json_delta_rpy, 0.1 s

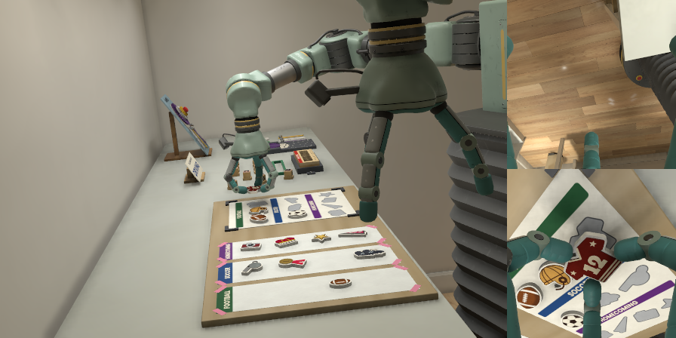R 453 -533 866, 0 0 -100, -100 4 0, 41, tips 0 -27 132, 26 15 132, -24 15 132. L 530 273 1057, 0 0 -100, 0 -100 0, 142, tips 0 82 147, 71 -41 147, -71 -41 147. Base. Camera 893 867 1251, -29 -93 -22, -94 32 -11

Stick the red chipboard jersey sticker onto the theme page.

{"right": {"position": {"x": 0.1, "y": 0.1, "z": -5.7}, "grip": 0.18}}
